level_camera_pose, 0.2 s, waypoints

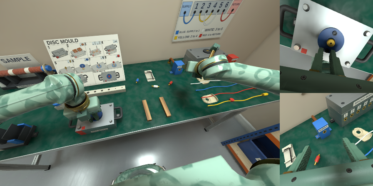R 289 315 438, 15 56 81, 98 1 -19, 77. L -209 402 176, 0 100 0, 94 0 34, 16. Base. Head -12 51. Camera 488, 0 78 63, 100 0 0
R572579360515556581598501481077 L448600294500600500594500534016 B500500500 E500500

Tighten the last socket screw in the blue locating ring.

L448600294500600500568500573016 E503501
